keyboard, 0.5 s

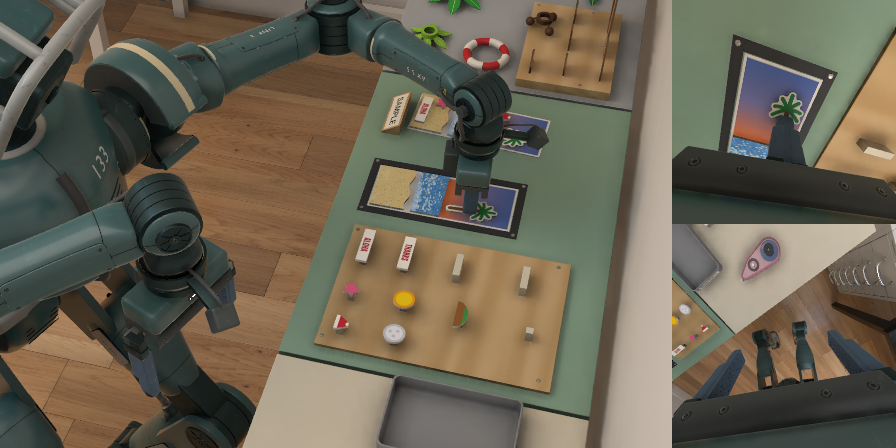R -173 975 708, 0 100 0, -60 0 -80, 110. L 182 1223 1143, -1 100 0, -17 0 -98, 0. Base. Camera 1234, -1 74 67, 100 2 0

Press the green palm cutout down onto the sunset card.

L> r14 s2 z40
